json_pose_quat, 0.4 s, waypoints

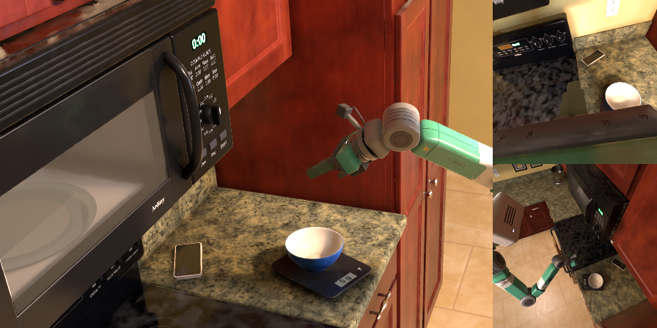R 536 -52 391, 84 5 -55, 6 -100 0, 0. Camera 16 1185 1109, 43 -78 -45, -89 -44 -10
{"arm": {"position": [0.536, -0.052, 0.391], "rotation": [0.015, -0.879, -0.027, -0.476], "gripper": 0.000}}

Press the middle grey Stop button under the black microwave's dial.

{"arm": {"position": [0.575, 0.036, 0.512], "rotation": [0.022, -0.867, -0.035, -0.497]}}
